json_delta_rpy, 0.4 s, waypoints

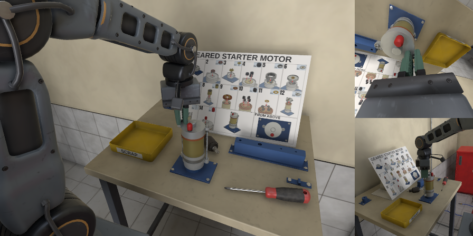R 412 -111 169, 0 0 -100, -45 89 0, 8. Base. Camera -63 -289 471, 80 32 -51, 34 -94 -6

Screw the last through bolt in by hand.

{"arm": {"position": {"x": 0.6, "y": 0.1, "z": 0.9}, "rotation": {"roll": 0.0, "pitch": 0.0, "yaw": -55.9}, "grip": 0.00}}
